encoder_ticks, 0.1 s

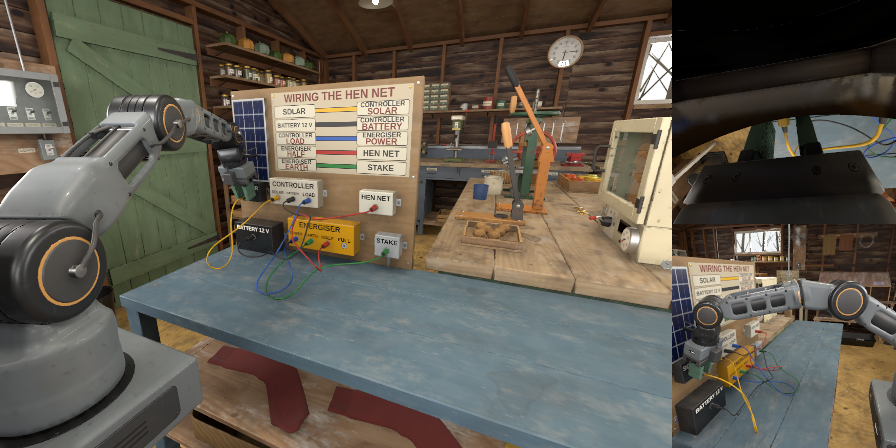R joints -22 52 48 -8 62 23, 685 226 188, 33 1 -95, 1 -100 0, 27. Torso joints 485. Base. Camera -88 -457 375, 87 41 -28, 43 -90 -1
1801,2644,2596,1962,2750,2315,27,485,0,0,2048

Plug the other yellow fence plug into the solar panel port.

1799,2630,2610,1961,2750,2317,27,485,0,0,2048
